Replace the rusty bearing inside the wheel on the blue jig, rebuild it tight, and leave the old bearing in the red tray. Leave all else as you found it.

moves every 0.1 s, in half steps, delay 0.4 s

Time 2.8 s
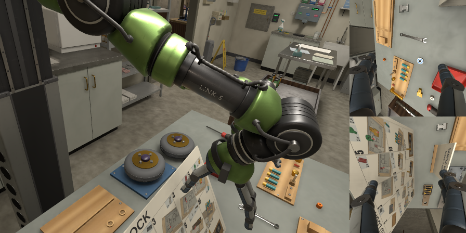C530 R535596331499600500588501453126t500425646i512574647m488574647e475504345 L581616392542588478422548541126t500575645i512426647m488426647e494553437

R492496502 L496498500
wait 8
Rt500501500i500499500m500499500 L498498504
Rt500509500i500491500m500491500 L503500522500500498500
R494496504500500498500t500512500i500488500m500488500 L507502547502502496500
R507498512498498492500t500511500i500489500m500489500 L513506583504504494500
R527498524497494486500t500510499i500490499m500490499 L517508613506506494500
R555500546493490476500t500511500i500489500m500489500 L519506639508506493500
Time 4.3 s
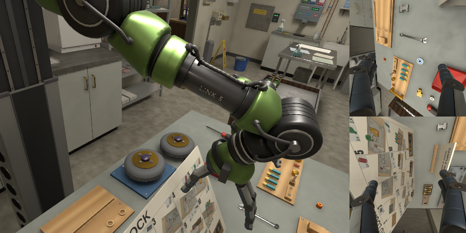C530 R536596331499600500588501453126t500425646i512573647m488573647e474505345 L581616392542588478422548541126t500575645i512426647m488426647e494553437

R578502563492486465500t500511500i500489500m500489500 L517502653510506493500
R591498582492484459500t500512500i500488500m500488500 L510496659510506493500
R592496596495482458500t500511497i500489496m500489496 L504494659512506493500
R583496611496480460500t500511493i500489492m500489492 L494492658512506495500
R573496621496480462500t500512486i500487485m500487485 L484492657514506495500
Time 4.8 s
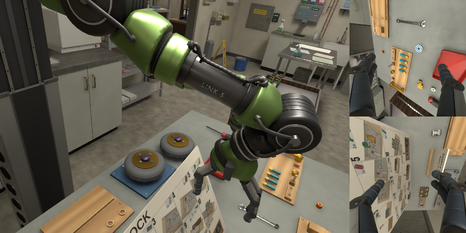C530 R541596334506600499589494456097t500442646i512556647m488556647e475505347 L584617409545587479425549545126t500575645i512426647m488426647e492558446

R556498632498480466500t500512486i500488487m500488487 L472492657514504497500
R539504639500480474500t500508495i500498499m500498499 L462494654516504499500
R519506613501484482500t500512496i500492498m500492498 L451494651516504501500
R502506566t500501499i500501500m500501500 L445496639516502503500
R495500524t500509495i500492495m500492495 L456496595
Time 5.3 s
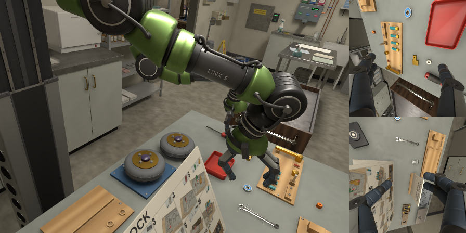C530 R562596355535594497589466469060t500460639i512537639m488537639e477505360 L585616443547586484430548552126t500575645i512426647m488426647e485564459

Rt500498498i500500497m500500497 L475496547
L491496511504500500500
hold
hold
hold
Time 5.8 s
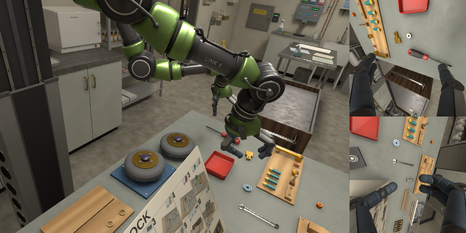C530 R568597376546589501586455477040t500472630i512529633m488529633e478503370 L576616474547588491431542559126t500575645i512426647m488426647e476569468

hold
hold
hold
L494496498
hold
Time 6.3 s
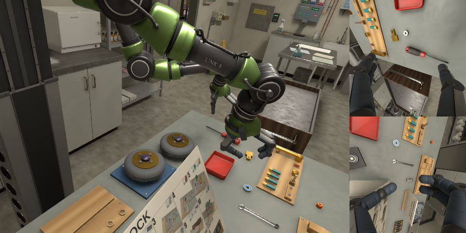C530 R568597375546589501586455477041t500471629i512529630m488529630e478503370 L576616476546588493431541560126t500575645i512426647m488426647e475570468

L494496500
hold
hold
hold
hold
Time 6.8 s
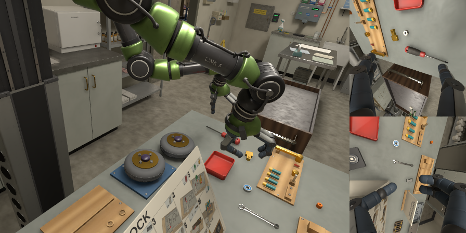C530 R568597376547589501586455477041t500470629i512529630m488529630e478503370 L575615476546588493431541559126t500575645i512426647m488426647e475570468

R486504505502500502500
R478516527502498506500
R462534564503496510500
R446546603503494514500e473588550
R418562631503492520500e462604562
R397570642503490524500e446620567
R385564635503490524500e440610562
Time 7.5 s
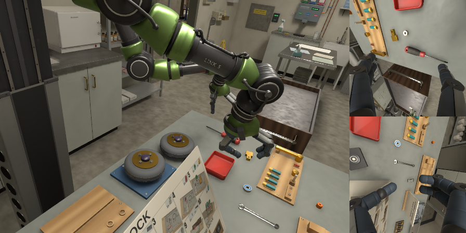C530 R567599377545589502587457477041t500470629i512529630m488529630e478505371 L575615476546588493431541559126t500575645i512426647m488426647e475570468

R391552609501490522500e443586551
R411536577501492516500
R445520543499494510500
hold
R490498505
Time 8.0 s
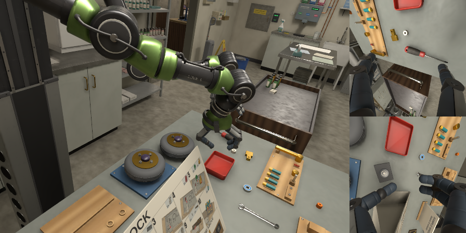C530 R551612403531595505594471482041t500470629i512529630m488529630e469527383 L575615476546588493431541559126t500575645i512426647m488426647e475570468

hold
hold
hold
R494498498
hold
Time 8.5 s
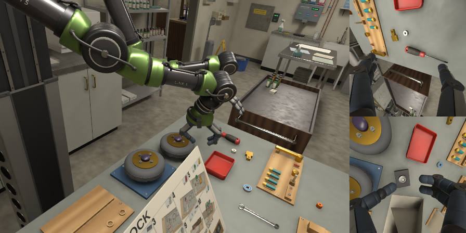C530 R540618413523597506596478485041t500470629i512529630m488529630e463535388 L575615476546588493431541559126t500575645i512426647m488426647e475570468

B496501500
B486502500
B471505500
B457508500
B447510500
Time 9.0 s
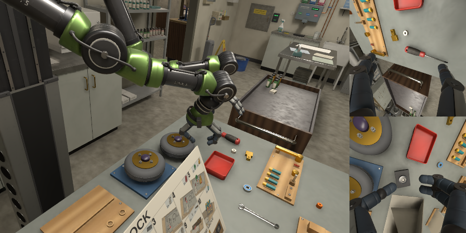C530 R540617413523597506597478486041t500470629i512529630m488529630e462536388 L575615476546588493431541559126t500575645i512426647m488426647e475570468

B442510500
B442510500
B447509500
B457508500
B470505500
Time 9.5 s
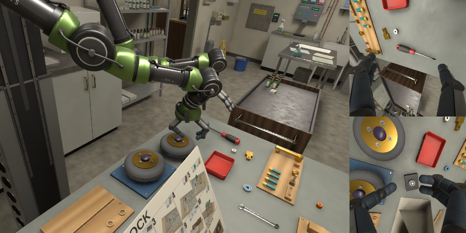C530 R527618423523597506597478486041t500470629i512529630m488529630e448537398 L562615486546588493431541560126t500575645i512426647m488426647e461570478

B485502500
hold
hold
R500500496
hold
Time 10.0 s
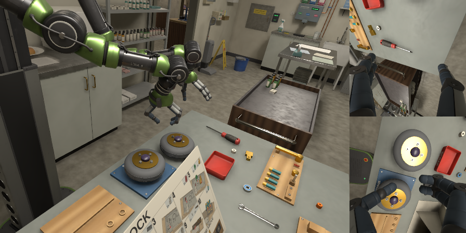C530 R505617440523597506596478486041t500470629i512529630m488529630e429535414 L541615503547588492431542559126t500575645i512426647m488426647e442570494

hold
hold
hold
hold
hold
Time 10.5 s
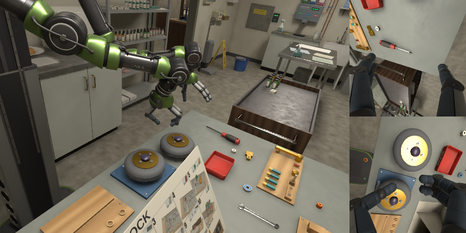C530 R506618439523597506597478485041t500470629i512529630m488529630e428535414 L542616502546588493431541560126t500575645i512426647m488426647e441570494

hold
hold
hold
R485500485500500496500 L485498517502500500500
R476504466502500492500 L472500536504500502500
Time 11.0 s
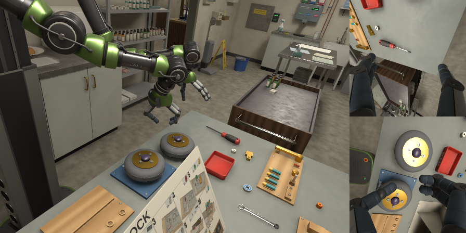C530 R505617440523597506596478486041t500470629i512529630m488529630e428535414 L541615503546588493431541559126t500575645i512426647m488426647e441570494

R462510440503500488500 L452502565508500504500
R453514419501500484500 L433502586510502507500
R442520398499500480500 L413502603511502509500
R435522390499502476500 L401502610511500511500
R438520396497502476500 L393500608511500513500
